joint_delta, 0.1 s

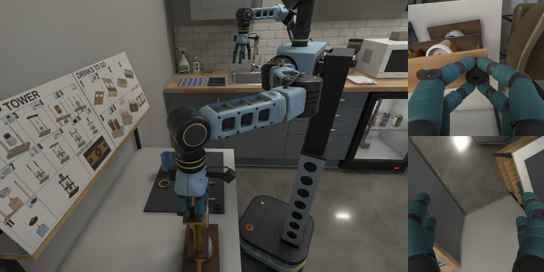R joints 149 43 -121 113 -48 89 147, 378 -160 478, 0 0 -100, 0 100 0, 112, tips 19 -66 131, 19 66 131, -19 66 131, -19 -66 131. L joints 81 125 -85 67 -85 90 55, 76 752 316, 0 0 -100, -40 92 0, 1, tips 19 8 131, 19 -9 131, -19 -8 130, -19 9 131. Torso joints 782. Base. Camera -142 1023 719, 49 -71 -50, -84 -55 -3

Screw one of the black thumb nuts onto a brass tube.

R499500499501499499500500 L514499499499489505130503t499501501i500498500m500497501r500500500 T501 B500500500
